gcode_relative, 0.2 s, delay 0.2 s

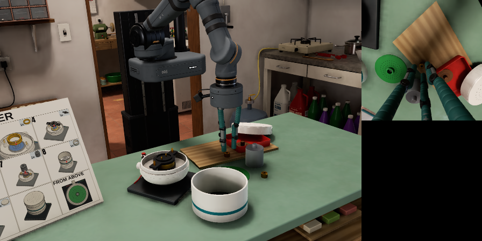R 551 -3 51, 0 0 -100, -100 2 0, 28. Camera 1381 -588 499, -84 43 -33, 47 88 -6

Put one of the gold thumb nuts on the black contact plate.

G91 G1 X0.0 Y0.1 Z-3.7
